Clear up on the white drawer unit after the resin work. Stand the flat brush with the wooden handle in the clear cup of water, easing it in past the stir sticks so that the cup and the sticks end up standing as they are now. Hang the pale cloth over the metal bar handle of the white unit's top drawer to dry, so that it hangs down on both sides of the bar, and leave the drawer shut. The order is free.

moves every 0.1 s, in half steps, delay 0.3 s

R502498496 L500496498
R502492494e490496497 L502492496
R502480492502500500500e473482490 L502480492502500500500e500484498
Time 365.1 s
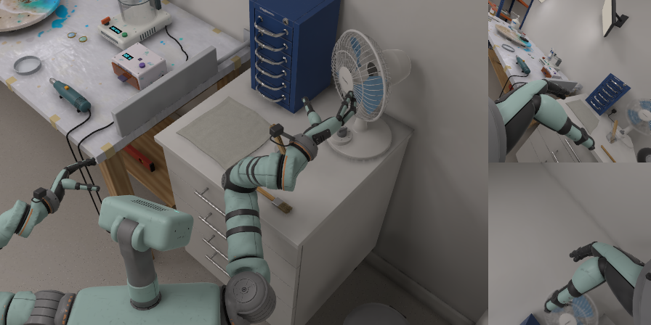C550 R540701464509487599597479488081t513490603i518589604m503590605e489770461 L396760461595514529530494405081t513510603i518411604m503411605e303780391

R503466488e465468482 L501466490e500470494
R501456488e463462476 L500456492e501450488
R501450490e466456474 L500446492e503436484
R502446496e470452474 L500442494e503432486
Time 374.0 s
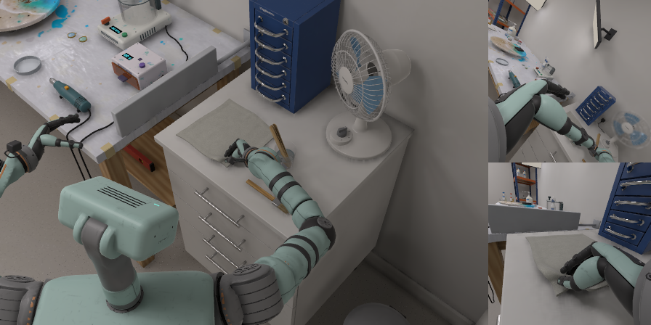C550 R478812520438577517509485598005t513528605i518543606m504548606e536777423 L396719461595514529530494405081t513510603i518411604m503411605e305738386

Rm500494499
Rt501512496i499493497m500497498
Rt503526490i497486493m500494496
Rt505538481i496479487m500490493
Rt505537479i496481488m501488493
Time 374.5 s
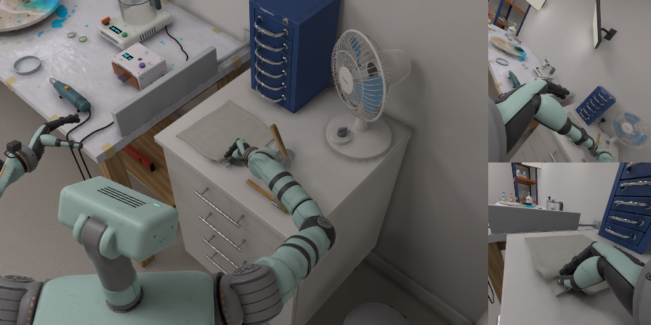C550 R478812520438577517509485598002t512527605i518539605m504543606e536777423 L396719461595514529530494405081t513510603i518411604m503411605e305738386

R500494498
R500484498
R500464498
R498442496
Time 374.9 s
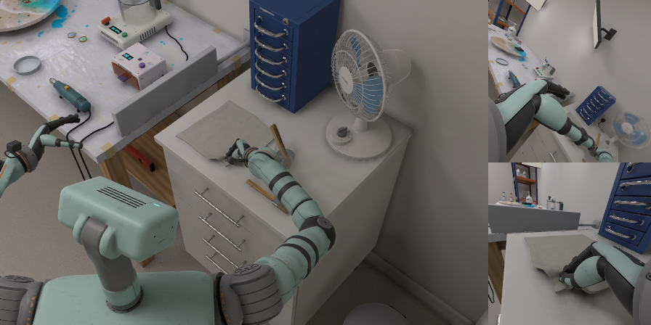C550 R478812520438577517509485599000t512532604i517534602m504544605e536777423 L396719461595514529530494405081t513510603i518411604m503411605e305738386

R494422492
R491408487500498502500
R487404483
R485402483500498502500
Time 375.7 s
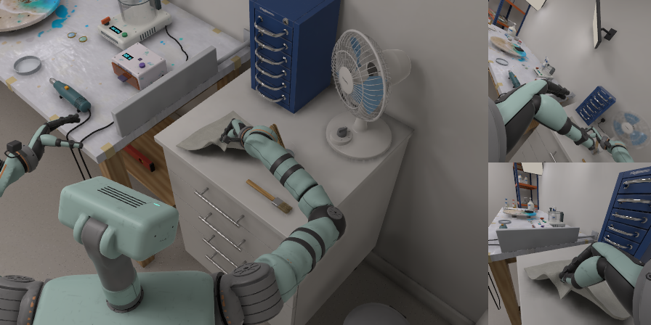C550 R475785517438576517508485599000t510534604i517532602m501544605e541766425 L396719461595514529530494405081t513510603i518411604m503411605e305738386

R483414475
R482426471500498502500
R478440465500498502500
R475454456498498502500
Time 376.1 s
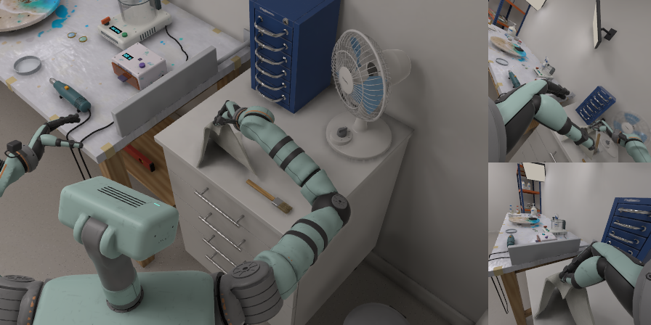C550 R472764513436575515506485599000t510534604i517533602m501544605e543755427 L396719461595514529530494405081t513510603i518411604m503411605e305738386

R471468450498496502500
R469482444
R468496436
R464506430500498502500
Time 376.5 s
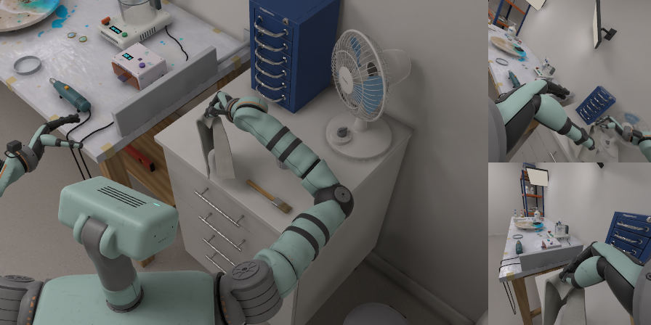C550 R466750504435575514505486599000t510534604i517533602m501545605e544748427 L396719461595514529530494405081t513510603i518411604m503411605e305738386

R462512430
R464516432
R472520440
R483526455500496502500
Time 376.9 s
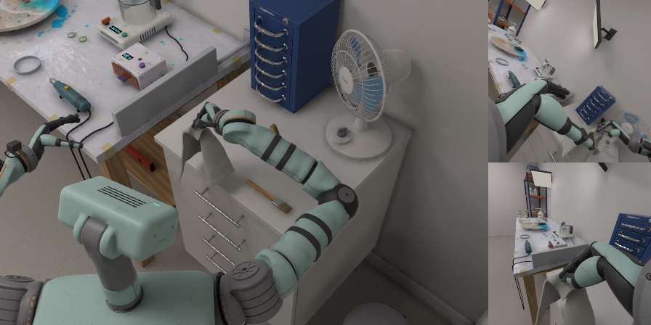C550 R458750490434574514504486599000t510534604i517533602m501545605e546748426 L396719461595514529530494405081t513510603i518411604m503411605e305738386

R497536478
R510538495
R510524499498500500500
hold
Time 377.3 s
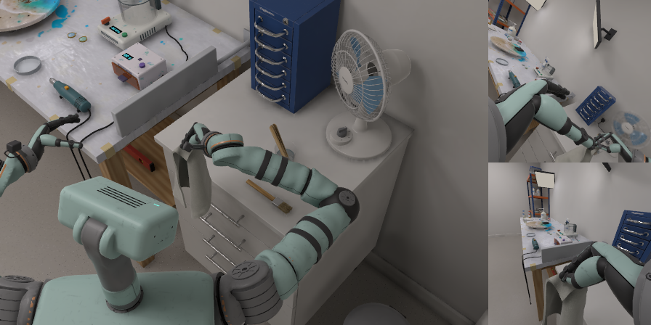C550 R452755479433573513503485599000t510534604i517533602m501545605e547750425 L396719461595514529530494405081t513510603i518411604m503411605e305738386

hold
hold
hold
hold
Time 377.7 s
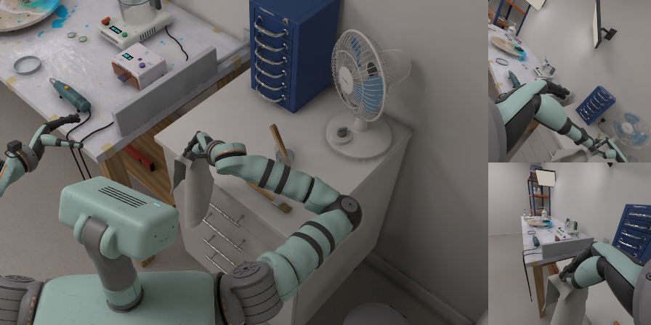C550 R454761479433573512503486599000t510534604i517533602m501545606e548754423 L396719461595514529530494405081t513510603i518411604m503411605e305738386

hold
hold
hold
hold
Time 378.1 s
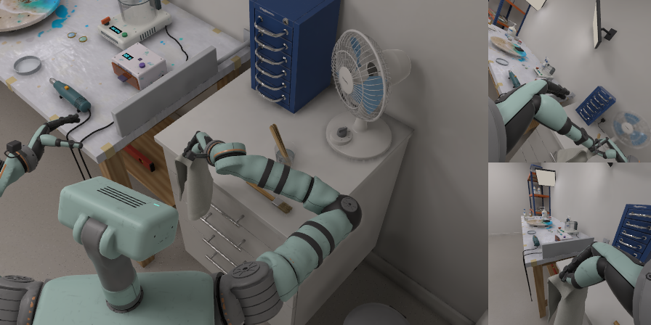C550 R454760479433574512503486599000t510535604i517533602m501545606e548754423 L396719461595514529530494405081t513510603i518411604m503411605e305738386

hold
hold
hold
hold
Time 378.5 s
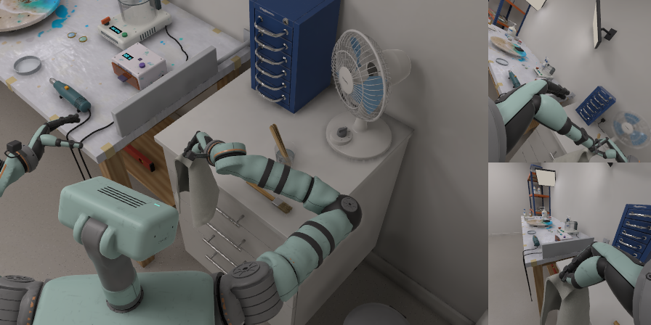C550 R454760479433574512503486599000t510535604i517533602m501545606e548754423 L396719461595514529530494405081t513510603i518411604m503411605e305738386

hold
hold
hold
hold
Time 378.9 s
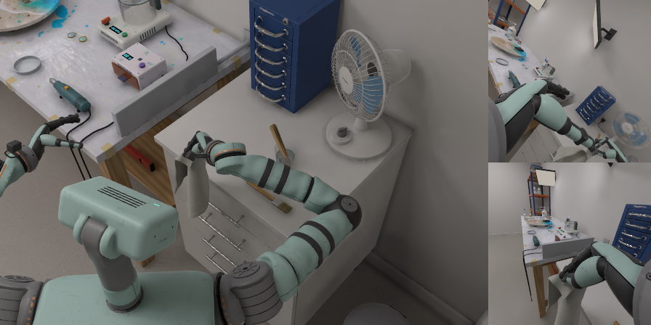C550 R454760479433574512503486599000t510535603i517533602m501545606e548754423 L396719461595514529530494405081t513510603i518411604m503411605e305738386

hold
hold
hold
hold
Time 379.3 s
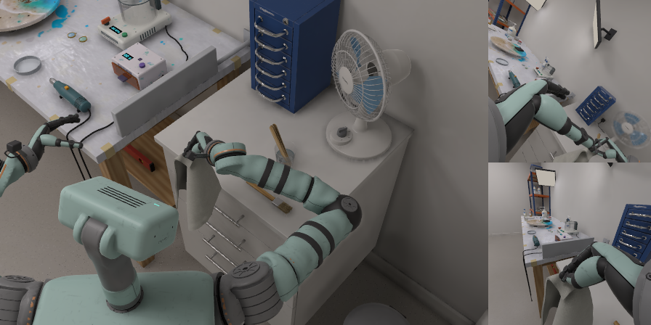C550 R454760479433574512503486599000t510535603i517533602m501545606e548754423 L396719461595514529530494405081t513510603i518411604m503411605e305738386

hold
hold
hold
hold
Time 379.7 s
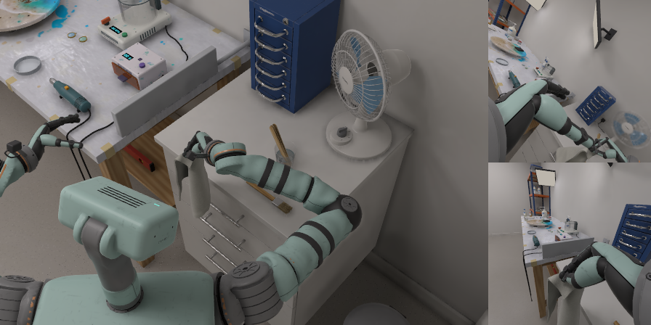C550 R454760479433574512503486599000t510535603i517533602m501545606e548754423 L396719461595514529530494405081t513510603i518411604m503411605e305738386

hold
hold
hold
hold
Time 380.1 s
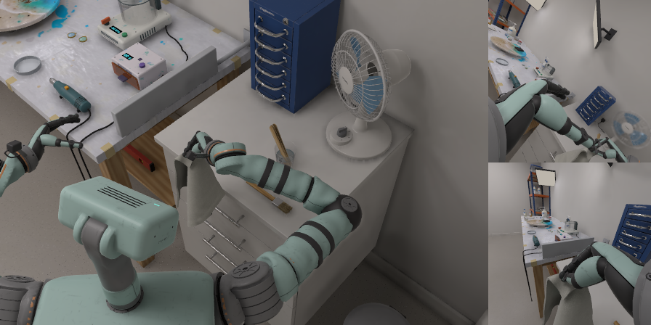C550 R454760479433574512503486599000t510535603i517533602m501545606e548754423 L396719461595514529530494405081t513510603i518411604m503411605e305738386

hold
hold
hold
hold
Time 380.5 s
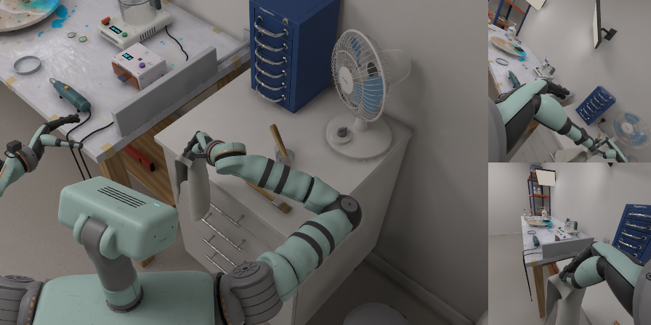C550 R454760479433574512503486599000t510535603i517533602m501545606e548754423 L396719461595514529530494405081t513510603i518411604m503411605e305738386

hold
hold
hold
hold
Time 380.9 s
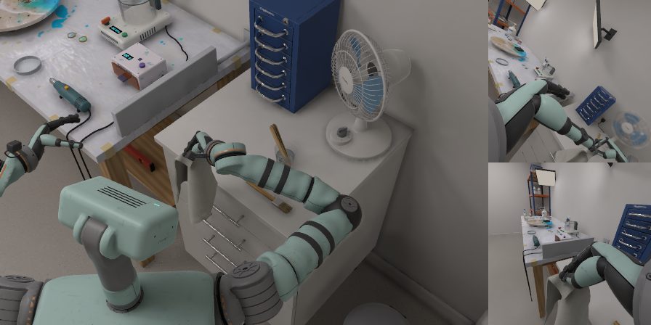C550 R454760479433574512503486599000t510535603i517533602m501545606e548754423 L396719461595514529530494405081t513510603i518411604m503411605e305738386

hold
hold
hold
hold
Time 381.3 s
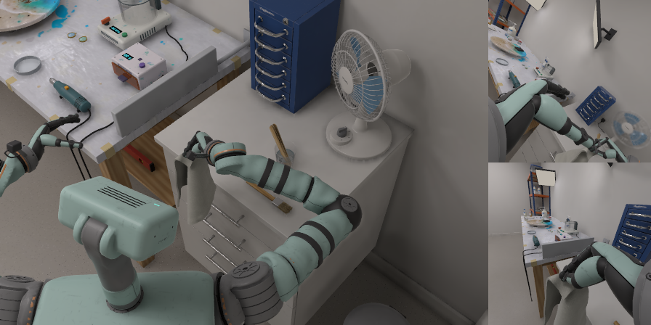C550 R454760479433574512503486599000t510535603i517533602m501545606e548754423 L396719461595514529530494405081t513510603i518411604m503411605e305738386

hold
hold
hold
hold
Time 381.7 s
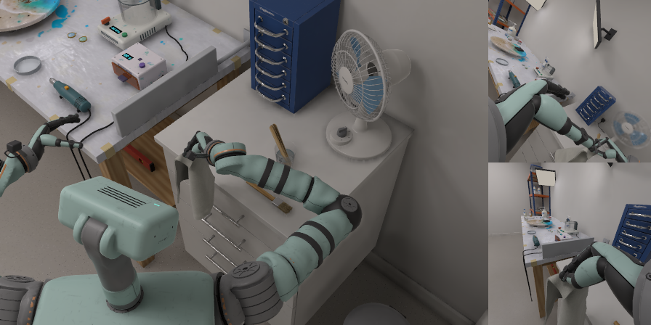C550 R454760479433574512503486599000t510535603i517533602m501545606e548754423 L396719461595514529530494405081t513510603i518411604m503411605e305738386

hold
R506498498502484498500
R512498499502468496500
R516498499502464498500
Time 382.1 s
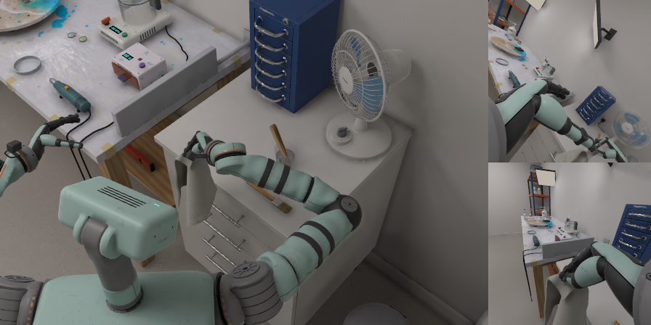C550 R454760479433574512503486599000t510535603i517533602m501545606e548754423 L396719461595514529530494405081t513510603i518411604m503411605e305738386

R516496501504464498500m504485492
R514496501504464498500
R512496499502464498500
R512496499502464498500
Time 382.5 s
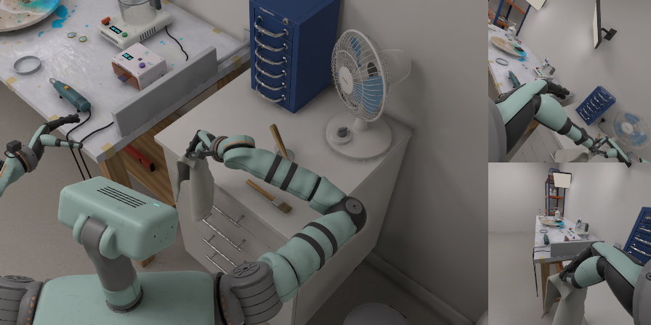C550 R456761479434575500484485598000t510535603i517533602m501545606e551752420 L396719461595514529530494405081t513510603i518411604m503411605e305738386

R512496499504464498500
R512496497504464498500
R512498497504464496500
R512498499502464496500
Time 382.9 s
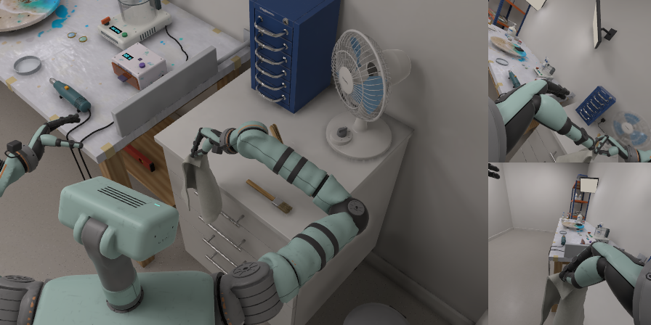C550 R459761479437576484458484589000t510536603i517533602m501545606e551752420 L396719461595514529530494405081t513510603i518411604m503411605e305738386

R510496499502464498500
R512498499504464496500
R514498501502468496500
R516498507502476498500
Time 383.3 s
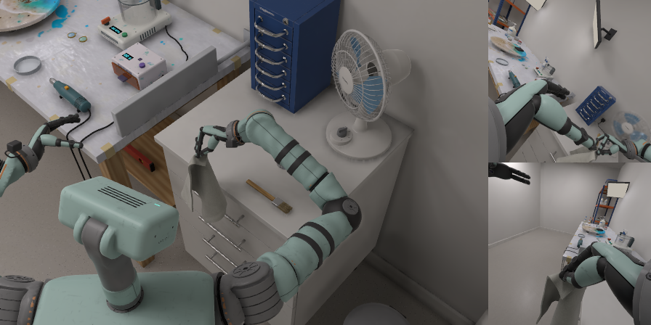C550 R462761478445578470435483574000t510536603i517533602m501545606e548755423 L396719461595514529530494405081t513510603i518411604m503411605e305738386

R519502513502482498500
R525502520500490498500
R529504526
R530504528
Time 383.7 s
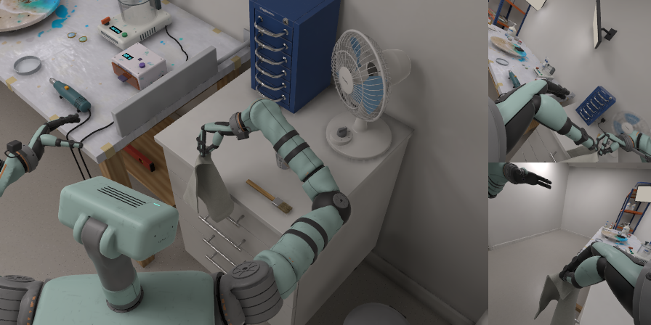C550 R465761479455579459418482554000t510536603i517533602m501545606e541755428 L396719461595514529530494405081t513510603i518411604m503411605e305738386

R530504528
R527508524
R523512519
R515518515
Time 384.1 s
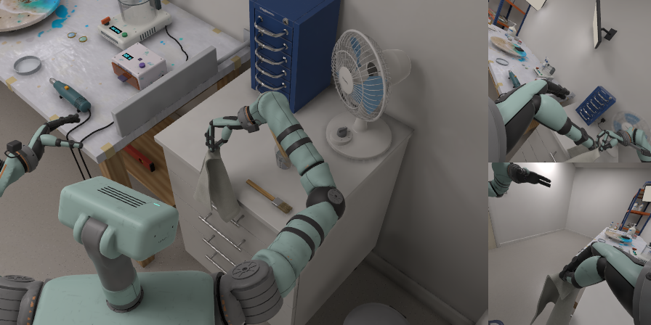C550 R472762486457579457416483552000t510536603i517533602m501545606e539754430 L396719461595514529530494405081t513510603i518411604m503411605e305737386

R510524509
R506528502
R502532498
R498536494
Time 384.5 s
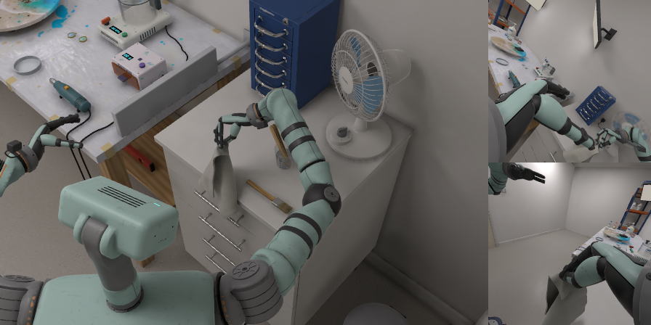C550 R476766490457579457416483552000t510536603i517533602m501545606e537754431 L396719461595514529530494405081t513510603i518411604m503411605e305737386

R494538492
R491542487
R489546485
R487548483
